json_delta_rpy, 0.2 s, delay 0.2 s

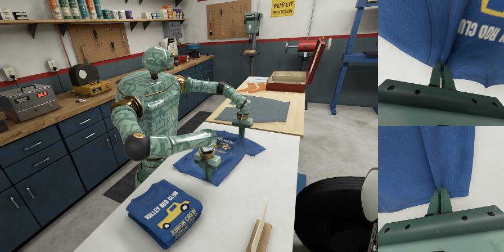R 500 -186 16, 0 0 -100, 99 -13 0, 4. L 548 232 15, 1 -1 -100, -99 11 -1, 5. Base. Camera 790 -806 631, -46 77 -45, 88 47 -8

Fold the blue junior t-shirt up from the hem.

{"right": {"position": {"x": 0.3, "y": 0.0, "z": 8.5}, "grip": 0.00}, "left": {"position": {"x": 0.4, "y": 0.2, "z": 8.4}, "grip": 0.06}}
